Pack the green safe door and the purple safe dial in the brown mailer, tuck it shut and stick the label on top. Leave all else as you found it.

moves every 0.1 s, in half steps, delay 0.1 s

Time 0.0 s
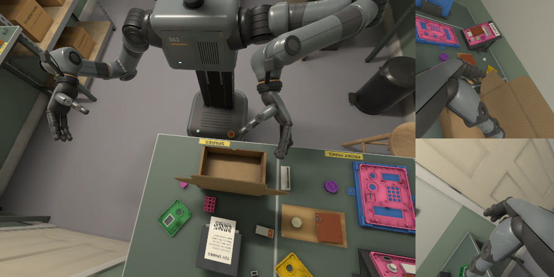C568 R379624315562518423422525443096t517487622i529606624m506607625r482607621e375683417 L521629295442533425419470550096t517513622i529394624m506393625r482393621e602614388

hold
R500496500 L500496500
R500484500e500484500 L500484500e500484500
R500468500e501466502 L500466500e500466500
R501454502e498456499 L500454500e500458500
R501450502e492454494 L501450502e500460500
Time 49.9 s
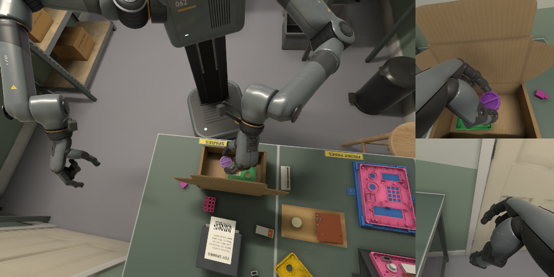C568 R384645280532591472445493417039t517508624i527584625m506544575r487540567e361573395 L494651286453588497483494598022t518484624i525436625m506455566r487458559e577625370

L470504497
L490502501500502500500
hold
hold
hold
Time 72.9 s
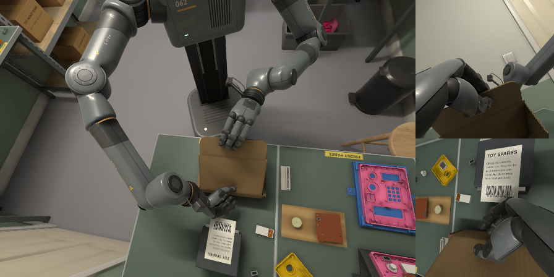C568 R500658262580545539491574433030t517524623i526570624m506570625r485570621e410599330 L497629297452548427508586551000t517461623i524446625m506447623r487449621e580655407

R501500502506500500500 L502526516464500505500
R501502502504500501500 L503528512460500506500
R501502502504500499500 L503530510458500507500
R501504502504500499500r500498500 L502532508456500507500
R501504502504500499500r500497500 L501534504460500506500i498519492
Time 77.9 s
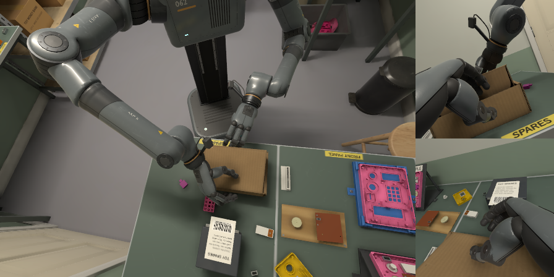C568 R501658270575566497486511402047t521516623i527579625m506579624r484580621e403580335 L500661312455569444510567574037t517480624i526427624m506427625r485427621e575662427

R502516506486500504500t487485499m500501500 L503488520m500499500
R501512502490500503500t490491499 L501492512m500501499
Rt494498499 L502498506m500502499r500502500
Rt496502499
Rt497504500 Lm500501500
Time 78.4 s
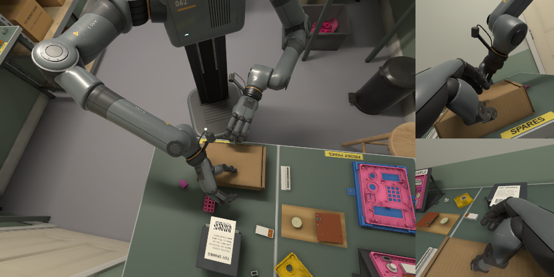C568 R501659271574567492486503401062t512501623i527580625m506580625r484580621e401585335 L500659316455569444510567574037t517480624i526427624m506426625r485425621e576662430

Rt498507500 Lr500501500
Rt499509500 L499500498
Rt499510500
Rt500511500
Rt500512500
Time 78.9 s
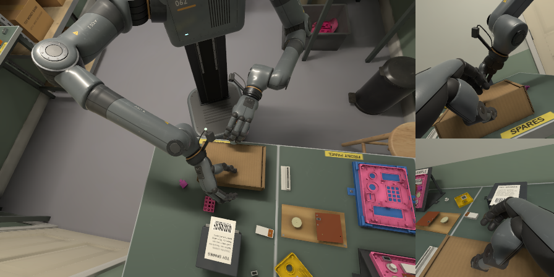C568 R501659271574567492486503401058t513505623i527580625m506580625r484580621e401585335 L500659316455569444511567574037t517480624i526427624m506427625r485426621e576662430

Rt500512500
Rt500510500 Le511494495
Rt500509500 Le528482487
Le538474480
Le540470477
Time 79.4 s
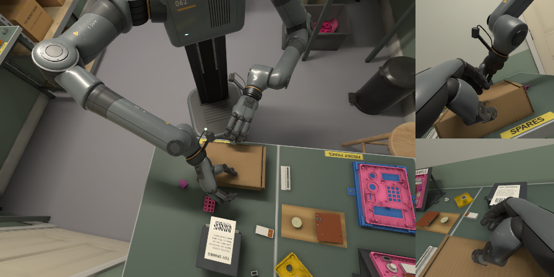C568 R501659271574567492486503401048t516515624i527580625m506580625r484580621e401585335 L500659316455569444510567574037t517480624i526427624m506427625r485426621e581659427

Rt499504499 Lt500499500e539468475
R499508498t499503499 L513498503502504499500t500494500i500504500m500505500r500505500e546456480
R499516498t499501499 L533494506506508500500e561436488
R499520498t498501500 L547482504513512501500t500495500i500504500m500505500r500505500e578402476
R501522498t497500500 L552466495516518500500t500495500i500504500m500505500r500505500
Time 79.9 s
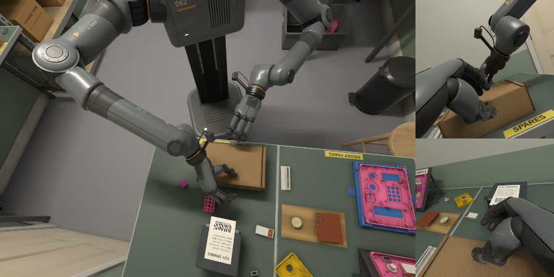C568 R501660271574567492486503401047t519516623i527580625m506580625r484580621e400586335 L504658317452571448513564575028t517475624i526430624m506431625r485431621e596642422

R501524498 L550460485517520502500i500504500
Rt495499500 L538470480513514503500t500500499i500499500m500501500
Rt493499501 L524482479508506500500t500493498i500503499m500502499
L512490482506506500500t500499500i500502500m500501500
Rt491499500 L510492483504506501500t500496500i500502500m500501500
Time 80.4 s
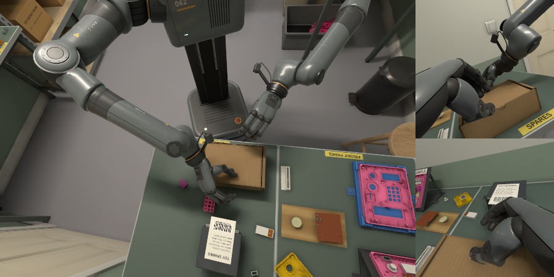C568 R500661271575566492487503401048t521515623i527580625m506580625r484580621e400586335 L514650315447576462522555580018t517469623i525434624m506435624r486435621e607610410

Rt490498500 L511490481504506501500t501490497i500505499m500503499
L508492482506506498500t500502500i500500501m500499500
Rt489497500 L513490480504504499500i500499501m500499501
L516492481504504501500t499507502
Rt489497499 L516490481506504500500
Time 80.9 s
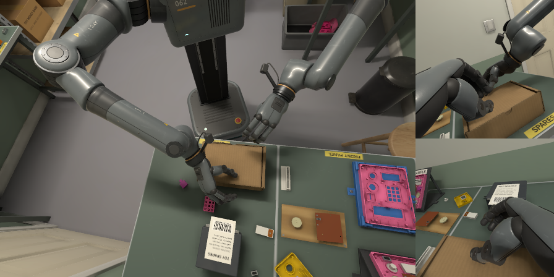C568 R500660271575566492487504401048t520515624i527580625m506580625r484580621e400586335 L517647310445576467525553581017t517469623i525436625m506436625r486435621e605587401

R504518501t488496499 L518490473508506498500
R504508499 L525490454508510498500
R501498498t489495499 L532490440510510499500
R499488496495502505500t498503500i500495500m500495500r500495500 L536490433514512498500
R495476497489506513500t502504500i499490500m500490500 L537490426514514498500
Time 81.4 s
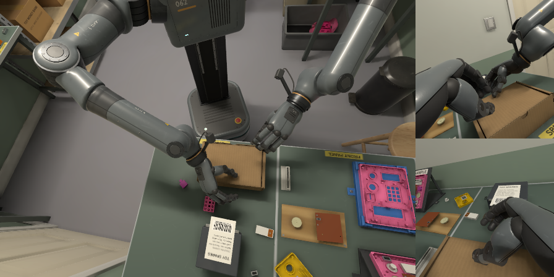C568 R501659270574567492486503401050t513513623i527580625m506580625r484580621e401585335 L524644300442578478531547582019t517471624i525435625m506435625r486435621e592566388

R492468492483510523500i500495500m500495500r500495500 L532492432514512498500
R489472480479512530500t503505500i500495500m500495500r500495500 L527496452512510499500
R490482468476514535500m500497500r500495500e535476491 L520496472506506500500
R489492457476516535500t501504500e548484486 L512498489
R494498454474516536500t501501500m500499500
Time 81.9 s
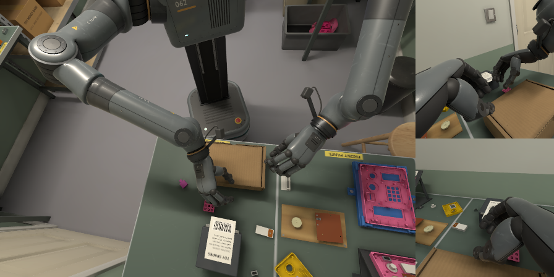C568 R497653264553580472477481404033t516521624i526570625m506571625r485571621e408579333 L531642286441580492540539583019t517471624i525435625m506435625r486435621e582563378

R495506458475516538500t501509498i500495499m500497499 L500500500500500500500
R497512466475516538500t500501500i500499500m500499500 L500500500
R499520480474516536500t500506499i500497500m500498500
R501524496476514535500t500498501i500502501m500501501
R501526510478514535500i500502500
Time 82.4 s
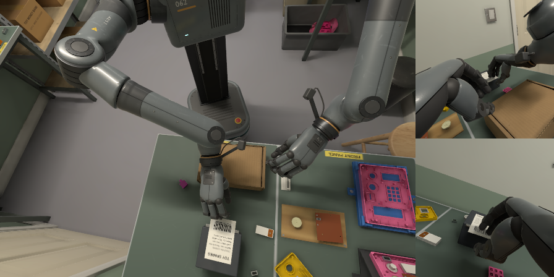C568 R495657254519582446475451416025t517526623i525567624m506568624r485571621e425582329 L531642286441580492540539583019t517471624i525435625m506435625r486435621e582563378

R499524513479514530500e572508498
R498518509485510520500m500501500e560502501
R501508502491506513500e538500503
hold
hold
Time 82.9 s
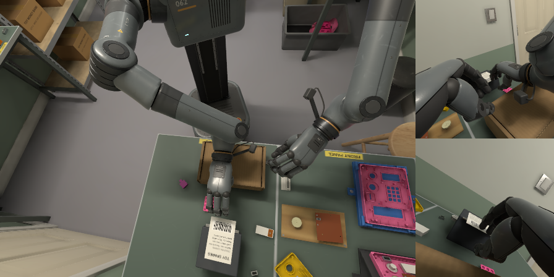C568 R495661256496576435480435426029t517524624i526570624m506570625r485571621e437583329 L531642286441580492540539583019t517471624i525435625m506435625r486435621e582563378

hold
hold
hold
hold
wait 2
R500500484e511498501
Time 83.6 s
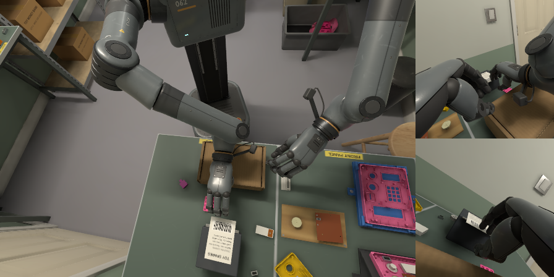C568 R494661256497576435480436426029t517524624i526570624m506570625r485571621e437583329 L531642286441580492540539583019t517471624i525435625m506435625r486435621e582563378

R502500467e521498503 L501500502
R500498459e519502501
R496498460t500503500i500498500m500497500r500497500 L500500500
R493498465t500505500i500496500m500494500r500494500
R493500473t500505500
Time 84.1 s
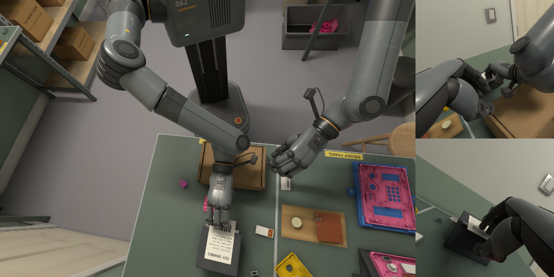C568 R494661245496576435480436426024t517527624i525568624m506567625r486568621e441584329 L531642287441580492540539583019t517471624i525435625m506435625r486435621e583563378

R495500483t500504500i500496500m500494500r501494500
R499500490t500504500i500496500m500494500r501494500
R500500494t500504500i500496500m500500499r501494500
R498500494t500501499i500496500m500501499r501494500
R498498494i500496500r501494500
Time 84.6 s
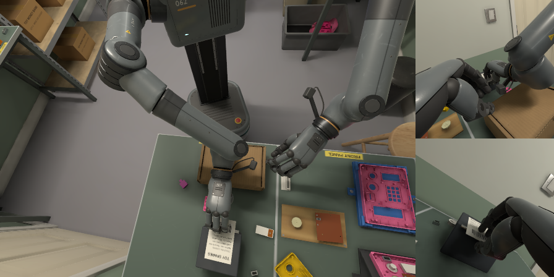C568 R493660243496576435480436426017t516529624i525562625m506563624r486559622e441585329 L531642287441580492540539583019t517471624i525435625m506435625r486435621e582563378

Ri500496500r500500499
R499500496t500501500i500495500r500501499
R499498498i500495500
R499496498t500501500i500495500
R499496498i500495500
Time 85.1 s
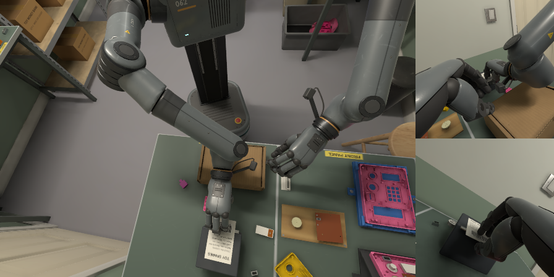C568 R493660242497576435480436426016t516527624i524555625m506564624r486558621e440585329 L531642287441580492540539583019t517471624i525435625m506435625r486435621e583563378

R499496496t501506499i500499499m500499500
Rt502511498i500497498m500498500r500499500
R497496497t502515496i500496497m500497499
hold
Rt501508498i500496499m500498499r500499500
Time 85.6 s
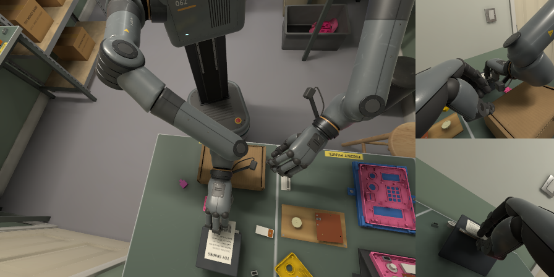C568 R493658242497576435480436426003t517537621i524552623m506561624r486558621e440584329 L531642287441580492540539583019t517471624i525435625m506435625r486435621e583563378

Rt500504499i500495498
R499502496r500499500
Rt500505499i500495498m500499500r500499500
R499500498
R498488499r500499500
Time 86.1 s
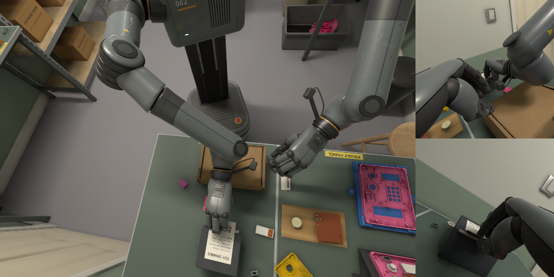C568 R493658242497576435480435426002t517537622i524551623m506559623r487556621e440584329 L531642287441580492540539583019t517471624i525435625m506435625r486435621e583563378

R498472499t501506499i500495499m500499500
R500460500i500494498r500499500
R501456502t500505499m500498500
R501454504t500506498i499493498r500499500
R500448500t500503499i500495498
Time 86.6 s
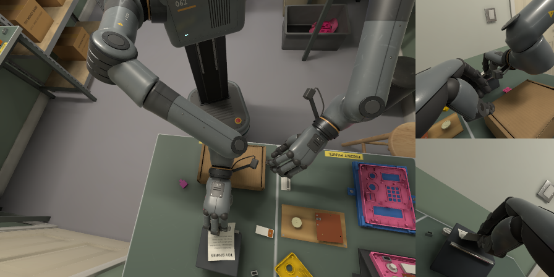C568 R493648242496576435480435426000t517538622i524549623m506558623r487555621e437577330 L531642287441580492540539583019t517471624i525435625m506435625r486435621e582563378

R500434500t500502499i500496498
R500420500500496500500t501503499i500496498r500499500
R501412502500478500500i500496499
R502410506502458499500
R504412514502450499500t501505499r500499500
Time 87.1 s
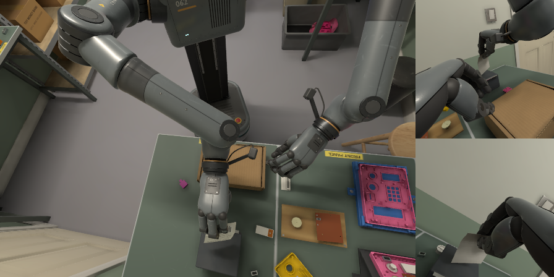C568 R494626242507576435492436424000t516537622i524549623m506557623r487554621e426564335 L531642287440580492540539583019t517471624i525435625m506435625r486435621e583563378

R507418521500448500500t501506498i500495498m500499500
R513428526500448500500t501508498i500494498r500499499
R514440531502448499500m500498500r500499499
R514456540502448499500t501508498
R512474546501448498500t501509497i499493497m500497499
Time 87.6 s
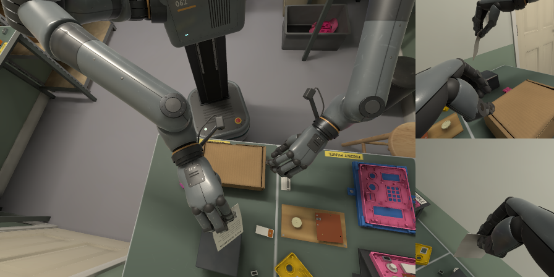C568 R498608251536576446529436429000t516538622i524548624m506557624r487553620e408555344 L531642287440580492540539583019t517471624i525435625m506435625r486435621e583563378

R510498553501448498500r500501500e445522512
R508522556502448499500i499492497e445540504
R505548559502450499500
R503566561499450498500
R506578564500452500500e480546487
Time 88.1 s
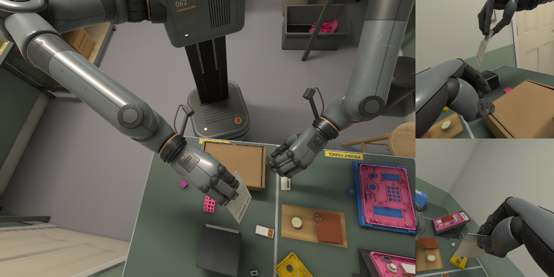C568 R501615268557576469559436451000t516538622i524548624m506556623r487554620e395565345 L531642287441580492540539583019t517471624i525435625m506435625r486435621e582563378

R506582564502456499500e500532484
R509580566501458498500e508528482
R509574566502458499500e511528481
R509558558502464499500e512522484
R508544546502474499500e511518487 L496502501
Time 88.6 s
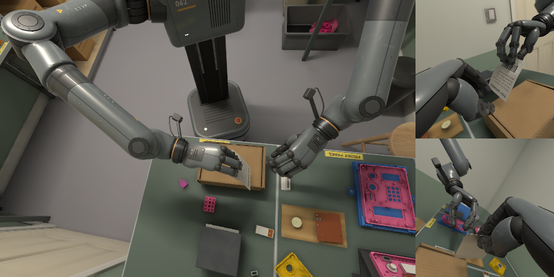C568 R503635286565576493573435476000t516537622i524548624m506556623r487554620e396572341 L531642286441580492540539583019t517471624i525435625m506435625r486435621e583563378

R498540525502486499500e504520491 L483512505
R486542510 L467524507
R472540505 L450536507
R464538505t503511497i500495498 L442540509500498500500
R466538505 L449536509
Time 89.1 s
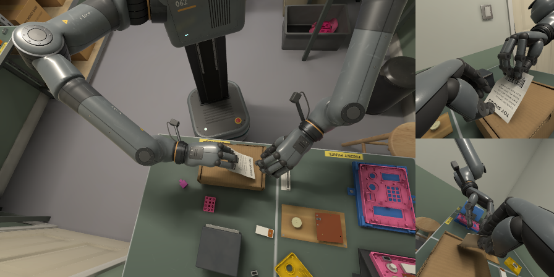C568 R498646290565576497574435481000t515538622i524548624m506556623r487554620e394578340 L521649288441580491540538583019t517471624i525435625m506435625r486435621e582567375

R472540503 L457530509
R478540504i499493497 L462526506
R482534503 L466524505
R490520501 L468522504
L472518505
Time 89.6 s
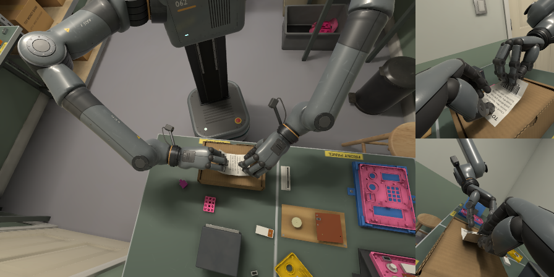C568 R493655290565576497574435480000t516538623i524548624m506556623r487554620e391583340 L511657289441580491540538583019t517471624i525435625m506435625r486435621e581573371

L485508504
L496502501
hold
hold
L500500500
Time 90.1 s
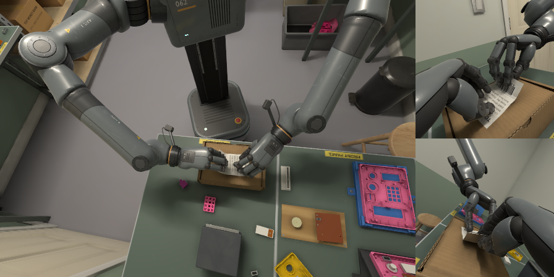C568 R493655290565576497574436480000t516538623i524548624m506556623r487554620e392583340 L509658290441580491540538583019t517471624i525435625m506435625r486435621e581575370

L500504500
L501510502
L501512502
L500514500502500499500
L500516500r500501500
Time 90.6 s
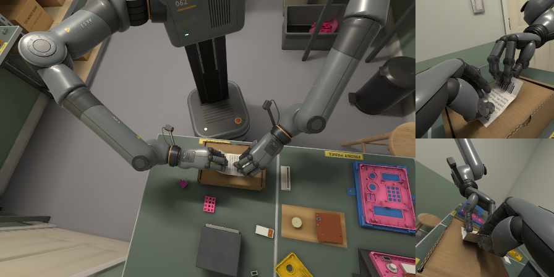C568 R493654291565576497574436480000t515539623i524549624m506556623r487554620e392583340 L509659290441580491540539583018t517470623i525435625m506435625r486434621e581576370

Lt499502500
L500514500
hold
Lr500502500
Lt499503501
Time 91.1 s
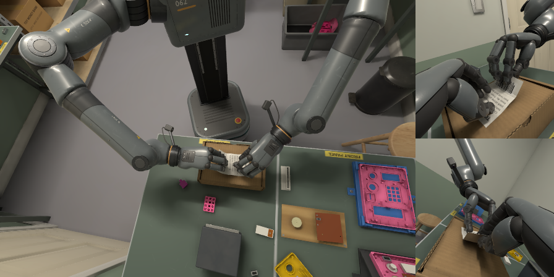C568 R493655291565576497574435480000t515539623i524549624m506556623r487554620e392583340 L508659290441580491540539583018t517470623i525435625m506435625r486435621e581576370

hold
Lr500502501
Rt502507498i500494498
Rt501502499i500498499m500499500
Rt500499500i500501500m500501500 Lt498503501
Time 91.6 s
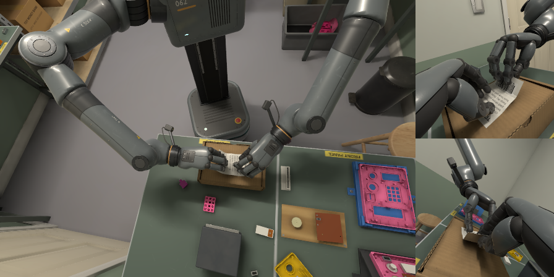C568 R493655291565576497574435480000t515538623i524548624m506556623r487554620e392583340 L508659290441580490540539583019t517470624i525435625m506435625r486436621e581576370

Rt500499500i500502500m500502500r500502500
Rt501499500i500504500m500503500r500503500 Lr500501500
Rt501498500i501506501m500503500r500503500 Lt498504500
Rt501495500i501511500m500506500r499506500
Rt502492500i502519499m500506501r499507501
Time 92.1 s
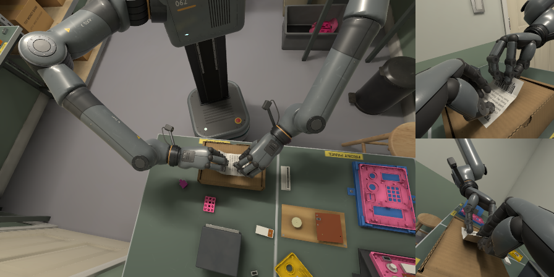C568 R493655291565576497574435480005t514535623i524551625m506560623r486558620e392583340 L508659290441580491540539583018t517470624i525435625m506435625r486435621e581576370

Rt503491501i501513500m500503501 Lt497504500
Rt504492501m500501501r500503501
Rt504494501i500501501r500502500
Rt504495501
hold
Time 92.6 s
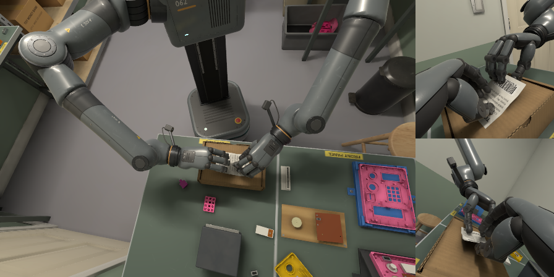C568 R493655290565576497574435481022t517526623i525564625m506564625r486564621e392583340 L508659290441580491540539583019t517471623i525435625m506435625r486435621e581576370

Lr500501499
R498500499500502500500t499503500
R486500502500510500500t498506500 Lt497505502
R474498505501518502500
R480498503500514500500e465512524
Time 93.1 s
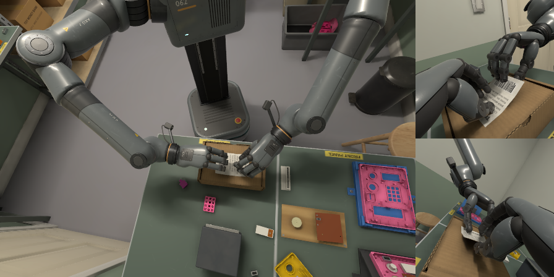C568 R490654291564576493573436475019t517528624i525564625m506564625r486564621e388583343 L509659290441580491540538584017t518469623i525435625m506435625r486436620e581575370

Re473528515 Lt497507502r500499501
R501504496500500500500e482530509 Lt497507501
Re486524508 Lt497508501
Re484526510
Re486522510 Lt496508501
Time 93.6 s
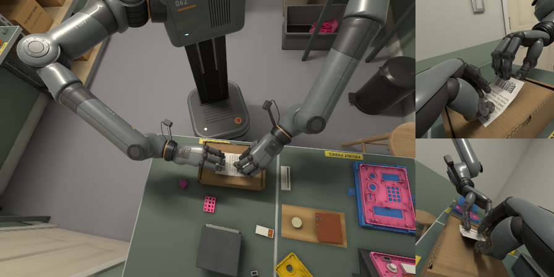C568 R489654291565576491572436474018t517529624i525564625m506564625r486564621e382590346 L509659290441580492540538584017t517469624i525435625m506435625r486435621e581575370

R486498504500510500500t500495500i500505500m500505500r500505500
R464492511500526500500t500490500i501510500m500511500r499510500 Lt496509501
R451486519500536500500t500490500i501510500m500510500r499510500 L500506500
R453480525500534500500 L500492500
R458478529500532500500 L500480500t496509501
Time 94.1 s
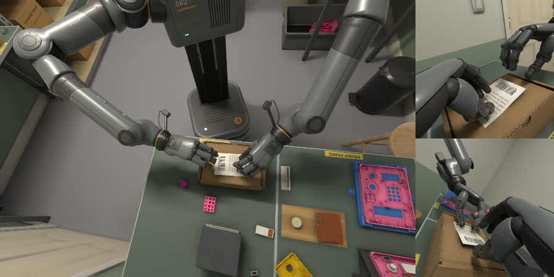C568 R480651295561576476564436458038t517519624i526574625m506574625r485575621e370591359 L508658290441580492540538584021t515473624i525435625m506435625r486435621e580574370

R470478526500526500500 L490480503
R477482522500520500500 L476490504t502496500
R482486519499516498500 L468496504t503494499
R482488517499514498500 L466500505t503494499
R482486517500514500500 L466500505
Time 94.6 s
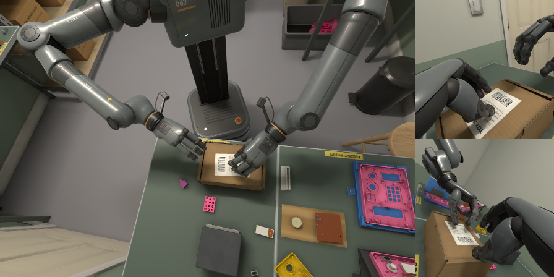C568 R473646300555576465554436446040t517519624i526575625m506575625r485575621e361600374 L502655291441580492540538584021t516473624i525435625m506435625r486435621e579573370

R478482520500518500500 L474508505
R471478524499524498500e484586581 L488522503
R465476524498526501500e491584585 L496532501
R468478521498524501500e502570572 L500522500
R475482517498520501500
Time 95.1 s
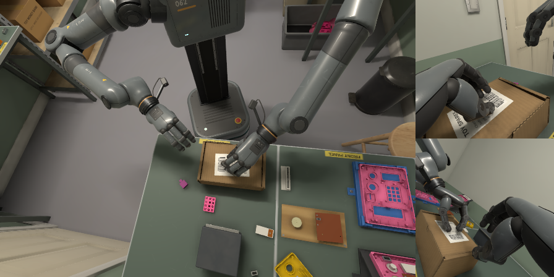C568 R464641307546576454542436436040t517519624i526575625m506575625r485575621e359620394 L499659291441580491540538583017t518468623i525435625m506435625r486434621e579577368

R487492505500512500500 L499494498
R496498499 L496476499t498503501
R499500498 L468474502
L440490509t500501500
L451514509t501500500
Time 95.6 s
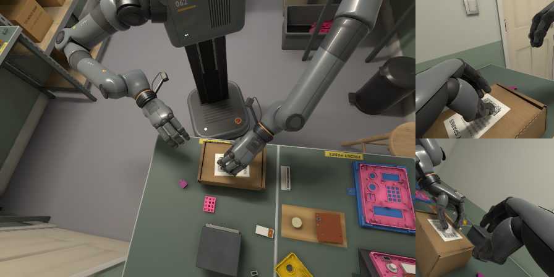C568 R462640308544576452539436434040t517519624i526575625m506575625r485575621e359624398 L492655292441580492540538584020t516471624i525435625m506435625r486435621e577576367

L480534503
L498528501
L502510501t499503500i500498500m500498500r500499500
L502490499t498511501i501493500m500493500r500495499
L503466497t498520500i501488500m500488500r499488499
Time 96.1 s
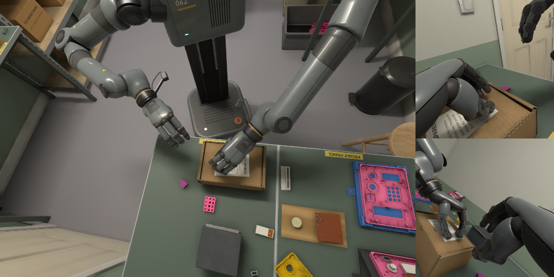C568 R462640308544576452539436434040t517519624i526575625m506575625r485575621e359624398 L489658293441580492540538584023t518472623i525433625m506433625r486433621e577579366

L522442496502494499500t499518500i501487500m500487500r499488500
L548432500504486499500t500509500r499491500
L575444501506480498500t500502500
L595464500507474496500t500499500
L605476498509472496500
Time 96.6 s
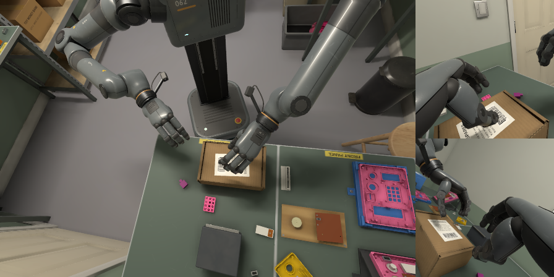C568 R462640308544576452539436434040t517519624i526575625m506575625r485575621e359624397 L505644292444582486527534590051t517487624i527420625m506420625r484420621e581564376

L604478496509472496500
L602476496509470496500
L603476498509470496500
L597476500509474494500
L590478497507476494500
